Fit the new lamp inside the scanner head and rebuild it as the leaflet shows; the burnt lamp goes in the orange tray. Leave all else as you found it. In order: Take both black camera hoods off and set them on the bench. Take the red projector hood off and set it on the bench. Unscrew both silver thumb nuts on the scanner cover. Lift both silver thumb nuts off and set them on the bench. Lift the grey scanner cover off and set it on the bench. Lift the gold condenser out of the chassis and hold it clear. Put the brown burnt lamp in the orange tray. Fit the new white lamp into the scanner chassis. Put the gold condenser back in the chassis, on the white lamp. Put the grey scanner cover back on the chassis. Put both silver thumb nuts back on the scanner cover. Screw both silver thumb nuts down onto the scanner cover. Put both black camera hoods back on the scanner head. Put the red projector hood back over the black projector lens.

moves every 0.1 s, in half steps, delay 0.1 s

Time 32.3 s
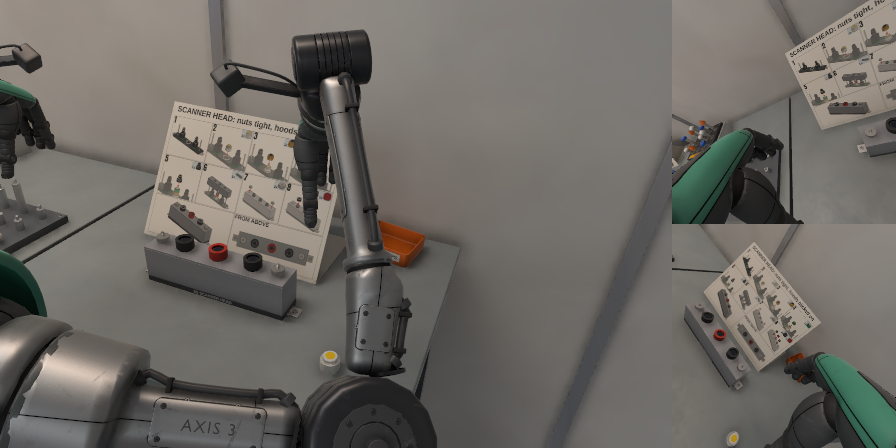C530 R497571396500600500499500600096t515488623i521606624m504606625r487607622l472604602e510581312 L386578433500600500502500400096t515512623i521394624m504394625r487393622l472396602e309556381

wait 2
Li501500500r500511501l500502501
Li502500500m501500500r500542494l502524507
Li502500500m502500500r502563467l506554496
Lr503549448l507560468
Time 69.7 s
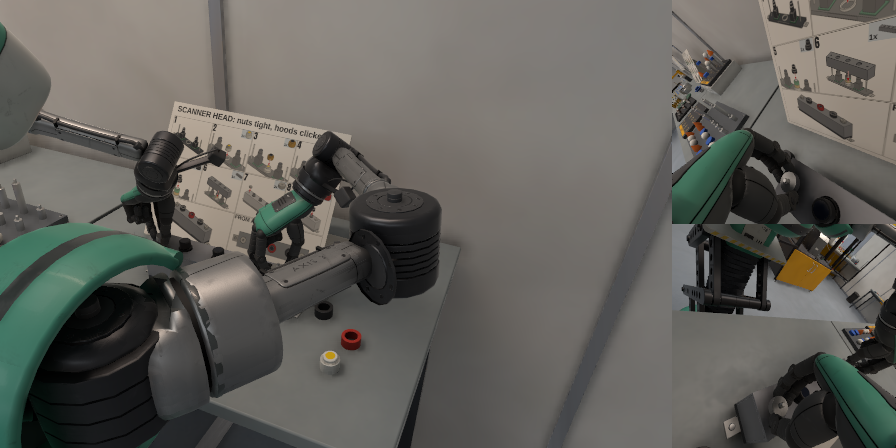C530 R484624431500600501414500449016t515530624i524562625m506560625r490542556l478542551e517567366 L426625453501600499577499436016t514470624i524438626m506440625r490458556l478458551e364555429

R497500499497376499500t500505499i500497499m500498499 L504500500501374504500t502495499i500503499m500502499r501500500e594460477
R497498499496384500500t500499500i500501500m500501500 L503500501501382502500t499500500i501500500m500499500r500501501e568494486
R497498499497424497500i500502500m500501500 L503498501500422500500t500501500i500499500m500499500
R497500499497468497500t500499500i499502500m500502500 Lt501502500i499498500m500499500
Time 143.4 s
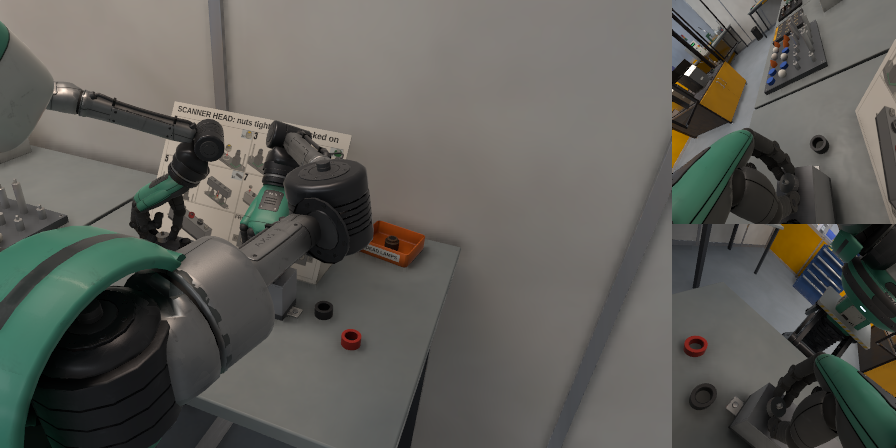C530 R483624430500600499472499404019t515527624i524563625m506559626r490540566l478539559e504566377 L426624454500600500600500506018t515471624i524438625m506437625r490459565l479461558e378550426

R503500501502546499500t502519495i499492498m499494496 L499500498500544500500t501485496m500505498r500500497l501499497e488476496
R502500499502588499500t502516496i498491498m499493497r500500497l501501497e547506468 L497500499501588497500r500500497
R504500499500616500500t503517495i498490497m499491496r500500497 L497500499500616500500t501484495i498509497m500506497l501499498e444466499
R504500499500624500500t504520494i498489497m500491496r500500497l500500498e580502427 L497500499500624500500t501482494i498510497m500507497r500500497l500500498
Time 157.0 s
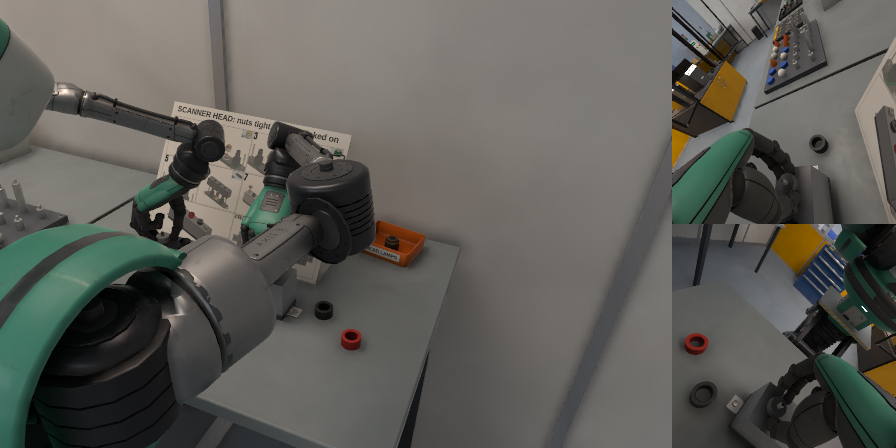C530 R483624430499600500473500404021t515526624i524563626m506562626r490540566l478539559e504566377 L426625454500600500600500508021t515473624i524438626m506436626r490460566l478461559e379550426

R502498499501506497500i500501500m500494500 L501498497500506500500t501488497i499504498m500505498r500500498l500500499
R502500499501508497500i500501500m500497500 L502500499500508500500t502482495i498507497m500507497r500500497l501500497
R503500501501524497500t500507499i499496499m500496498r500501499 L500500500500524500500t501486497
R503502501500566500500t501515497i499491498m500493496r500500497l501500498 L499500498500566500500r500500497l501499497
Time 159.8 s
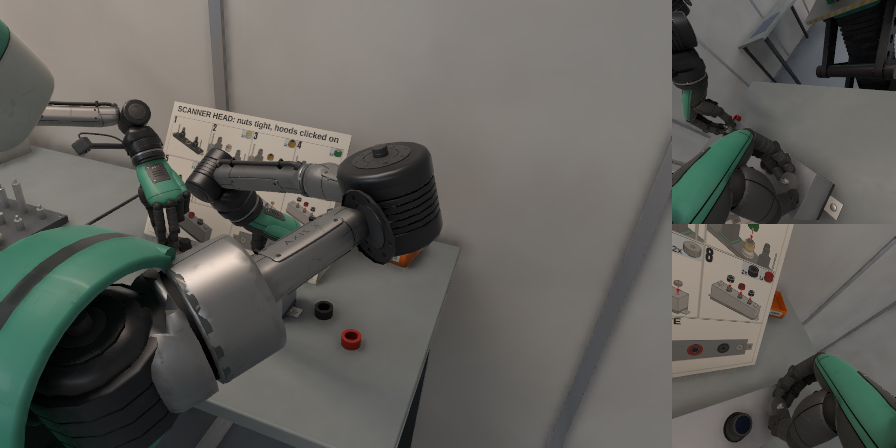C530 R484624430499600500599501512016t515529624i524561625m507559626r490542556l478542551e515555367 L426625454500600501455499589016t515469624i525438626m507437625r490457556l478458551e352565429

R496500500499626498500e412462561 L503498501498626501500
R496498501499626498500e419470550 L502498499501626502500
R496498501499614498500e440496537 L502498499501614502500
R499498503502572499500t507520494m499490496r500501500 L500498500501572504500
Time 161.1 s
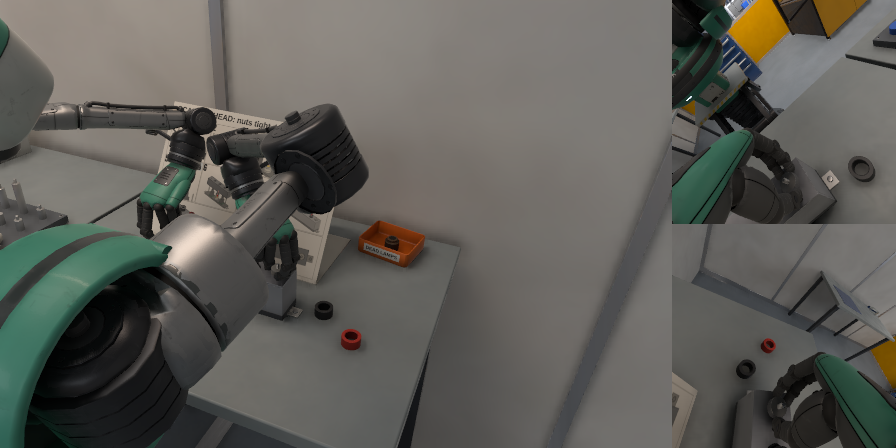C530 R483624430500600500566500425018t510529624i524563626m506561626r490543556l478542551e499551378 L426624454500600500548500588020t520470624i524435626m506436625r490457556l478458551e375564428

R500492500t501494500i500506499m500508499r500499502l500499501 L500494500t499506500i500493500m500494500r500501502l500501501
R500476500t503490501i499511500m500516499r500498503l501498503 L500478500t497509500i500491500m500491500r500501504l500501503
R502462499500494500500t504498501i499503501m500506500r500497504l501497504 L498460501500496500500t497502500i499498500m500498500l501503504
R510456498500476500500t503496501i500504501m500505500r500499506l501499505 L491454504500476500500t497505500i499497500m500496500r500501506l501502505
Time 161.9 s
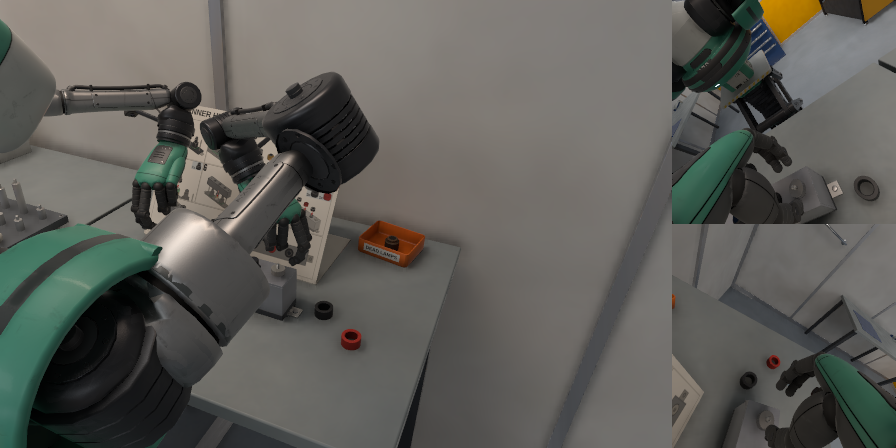C530 R487615430500600500589500454044t514517625i524576626m506577625r490540564l479539557e503539371 L423615456499600500511500599044t515482624i524424626m506424625r490460565l478460557e364561430

R520502496500406500500e556486447 L473500518500406500500l500500502e401500495
R518504497500406500500r500500501e558490440 L471502518500404500500e396500488
R516506498500406500500e557492434 L470504521499404498500l501500501e395500480
R516508498500406500500e560500429 L471506518499404498500e396500473
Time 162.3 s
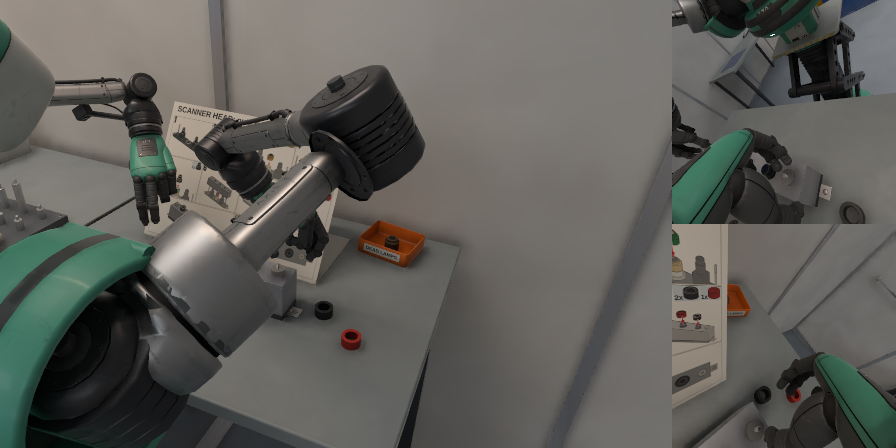C530 R490615429500600500599500511045t514516625i524577625m506577625r490541566l478539559e511537362 L419615459499600500455499589045t515483624i524423626m506423625r490459566l478461559e350561429

R518510497500406500500e567518421 L474506517500404500500e400496467
R524518495498404501500e575552414 L479506513500406500500e409494461
R530528494499404503500e573564408 L483510511500406500500e417494460
R535538497501406502500e562574408 L485512510502406499500e427494458
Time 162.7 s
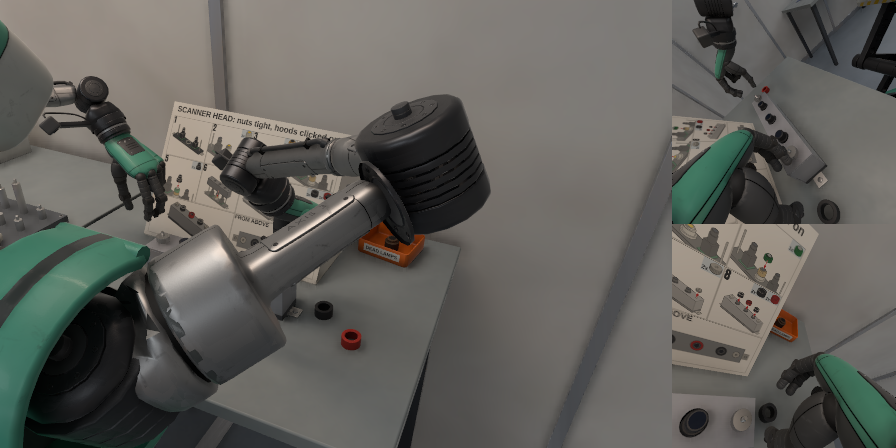C530 R494618429500600499564500577045t515516625i524577625m506577625r490540566l479539559e528545342 L413617463499600500406499534045t515483624i524423626m506423625r490459566l479461559e326560420

R537548496501408502500 L486524508501410497500e442492463
R535556495501412502500 L486548508501426497500
R531556496501418502500 L488572507499444498500
R528552500499426503500 L490578506500462500500
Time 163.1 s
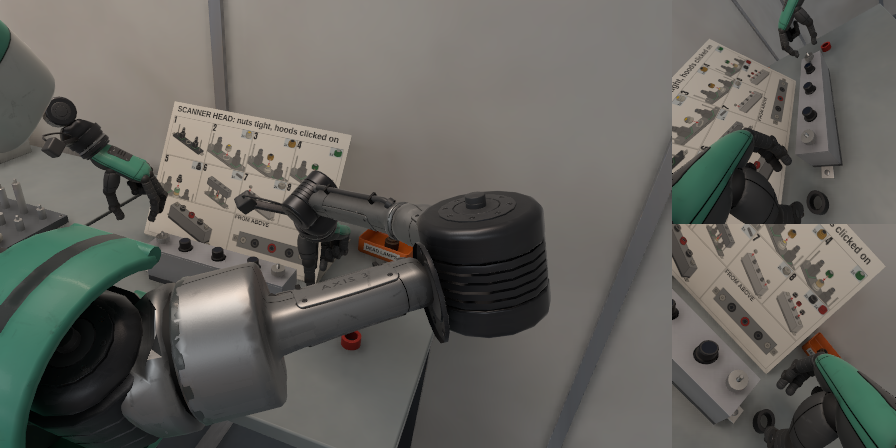C530 R501628428501600500505500600045t515516625i524577625m506577625r490540566l479539559e535555330 L410624465500600500403500477045t515483624i524423626m506423625r490459566l479461559e318560415

R524546501501432502500e506540498 L491570506500474500500
R518534501501444502500e507546495 L493552503500484500500
R510520498501468502500 L497528499
L499508498
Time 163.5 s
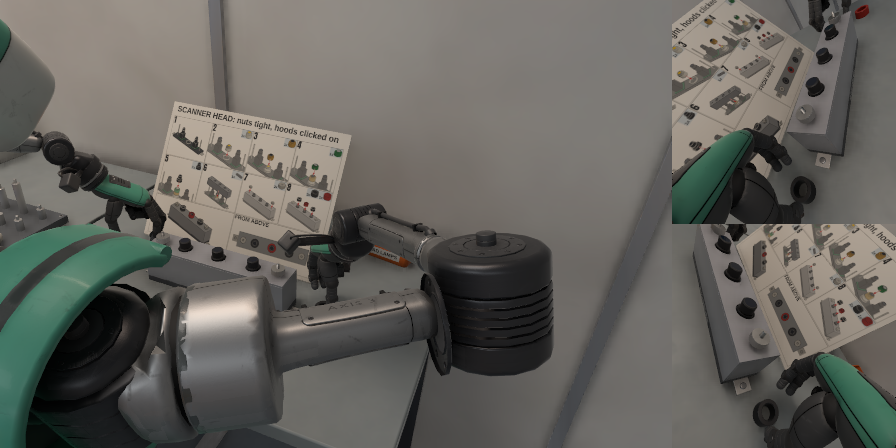C530 R505635428501600500465500594045t515516625i524577625m506577625r490540566l479539559e536561329 L408636466500600499408500462045t515483624i524423626m506423625r490459566l479461559e318561415

L500500500503500501500
R500500500
hold
hold
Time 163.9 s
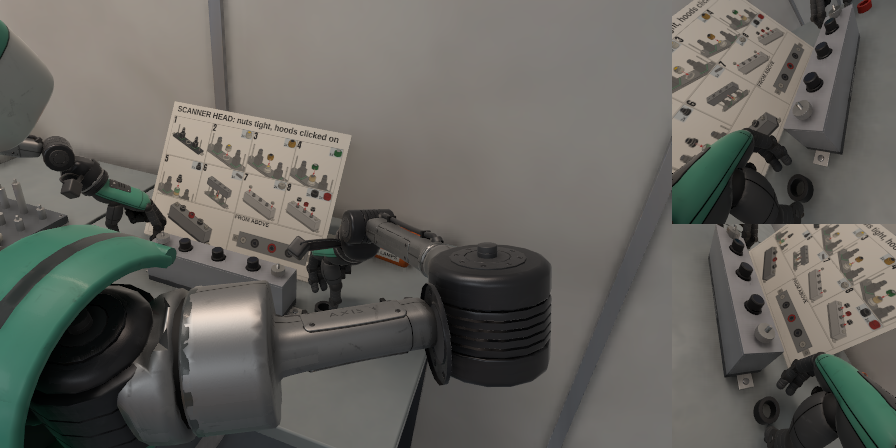C530 R505636428500600500461500592045t515516625i524577625m506577625r490540566l479539559e536562329 L408637466500600500408500461045t515483624i524423626m506423625r490459566l479461559e318561415

hold
R500514500 L500514500
R498528501t500503500i500497500m500497500 L499528498t500497500i500504500m500503500
R498538501t500506500i500495500m500495500 L497536499t500495500i500506500m500505500
R498532501i500495500m500495500 L498530501t500495500i500506500m500505500
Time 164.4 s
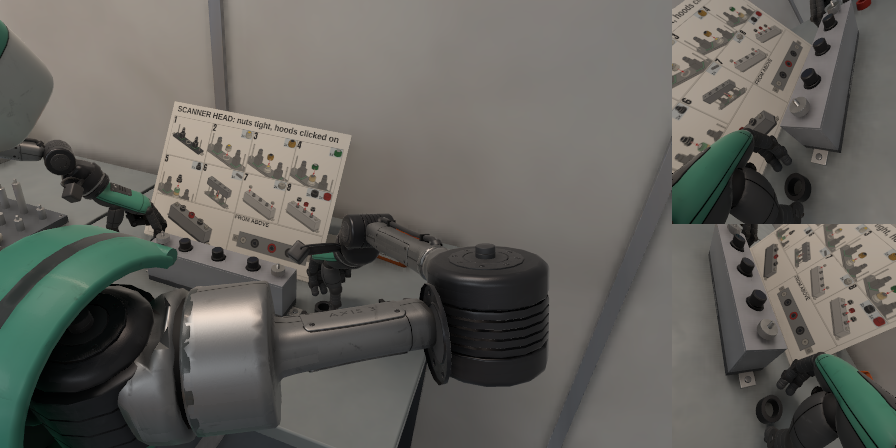C530 R505640428500600500461500592042t515518625i524575625m506575625r490540566l479539559e536564331 L408641466500600500408500461041t515482625i524426626m506425625r490459566l479461559e319563416

R499520498t500505500i500495500m500495500 L500520500t500495500i500506500m500505500
Rt500505500i500495500m500495500 Lt500496500i500506500m500505500
Rt500505500i500495500m500495500 Lt500496500i500506500m500505500
Rt500502500i500497500m500495500 Lt500501500i499502500m500505500
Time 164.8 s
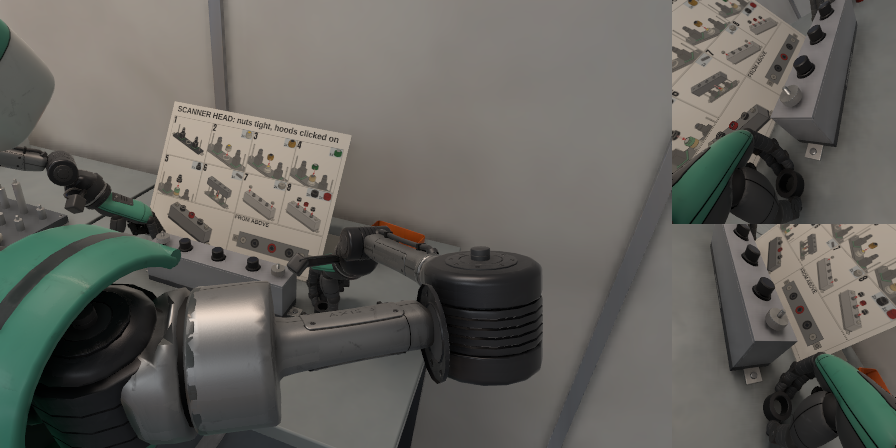C530 R505643428500600500461500592031t515523625i524570626m506570625r490540566l479539559e536565331 L408644466500600500408500461031t515477625i524432626m506431625r490459566l479461559e320564417

Rt501500500i500499500m500495500 L500500500m500505500
Rt501503499i500498499m500499499 Lt501492498i499506498m500502499
Rt501516496i499492498m500495498r500500499l500500499 Lt502478494i499511497m500506497r500500497l500500498
Rt502529490i498486496m500489495r500500497l501500497 Lt502471491i498514496m500509496
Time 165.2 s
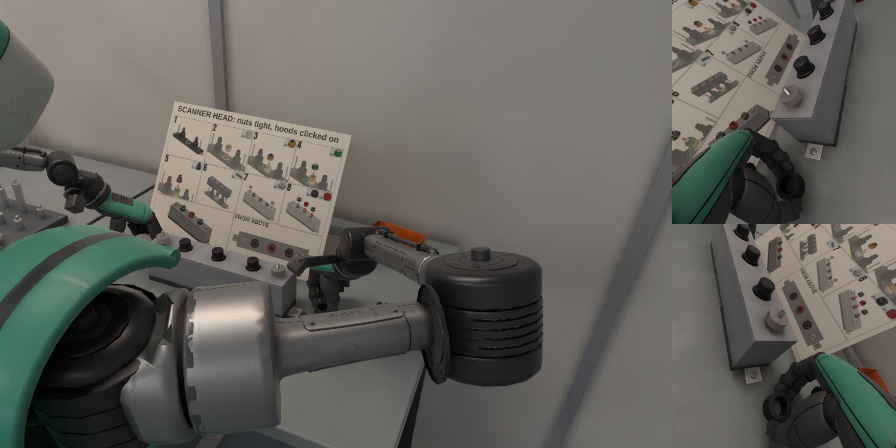C530 R505643428500600500461500592029t515523625i524569626m506565626r490540566l479539559e536565331 L408644466500600500408500461028t515478625i524434626m506435625r490459566l479461559e320564417

R500500500t504537485i497481494m499484493 Lt502473492i498514496m500510496r500500497l501500497
Rt504535486r500500497l501501497 Lr500500497
Ri497480494r500500497 Ll501500498
Rm500484493l500500498 Lt503475492r500500497l500500498
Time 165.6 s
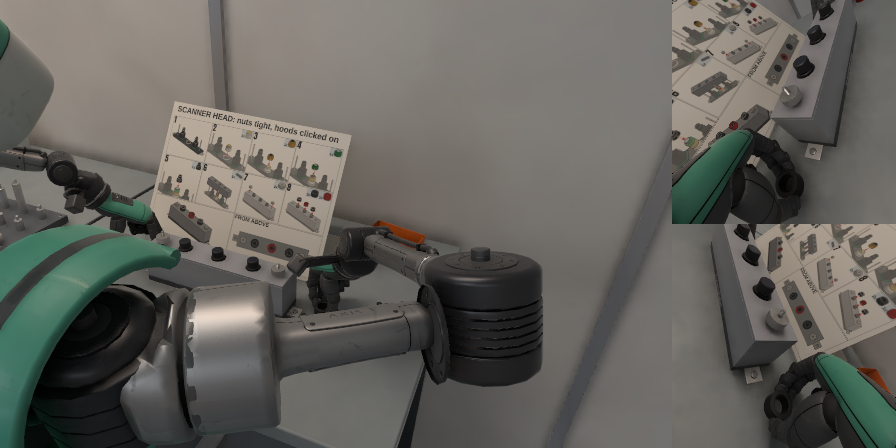C530 R505644428500600500461500592024t514527624i524568625m505565625r490540562l479540556e536565331 L408644466500600500408500461025t514475624i524435626m506435625r491460562l479461556e320564417

Rr500500497l500500498
Lr499500497l500500498
Rr500501497l500501498
Lr500499498l500499498
R500496500 L502496499
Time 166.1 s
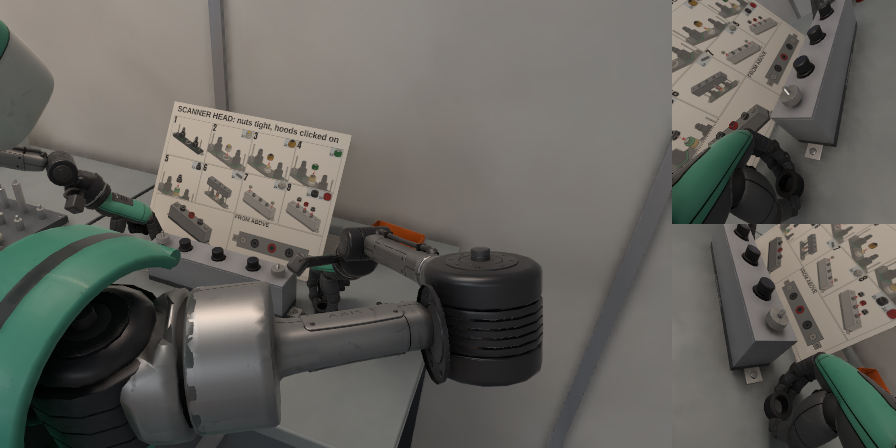C530 R505643428500600500461500592024t514527624i524568626m506565625r490541558l478541552e536565331 L408644466500600500408500461025t515475624i524435626m506435625r490460558l479460553e320564417

R500488500r500501498l500501499 L502488499
R498468501 L501466497r499499499l500499499e493484494
R496438501 L501436497e493476492
R492412501r500501499 L507412495e489474489
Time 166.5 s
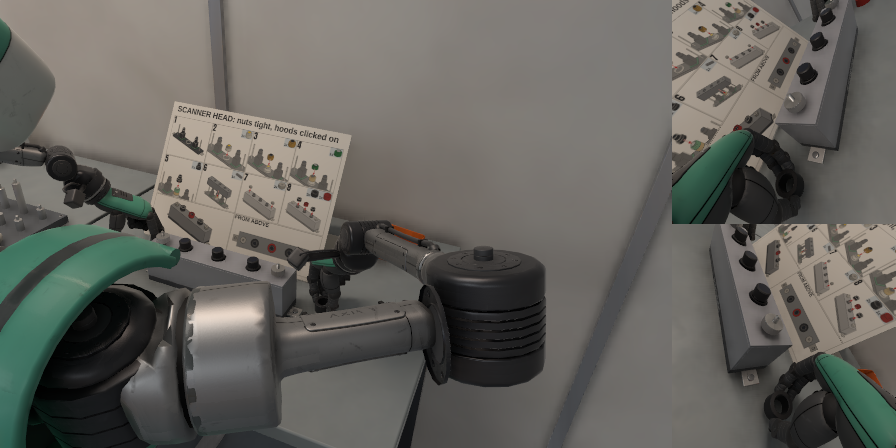C530 R505637428500600500461500592024t514527624i524568626m506565625r490542556l478542551e536563330 L409638466500600500408500461025t515475624i524435626m506435625r490458557l478459551e318561416

R488398503 L512398493t503473491i497515495m499511495r500499499e492472490
R480406504 L519404488e499474496
R471420507 L526418485t503475492r500499499e508474499
R454444508 L542442475498500501500t504472490i498516494m500512495e521474509
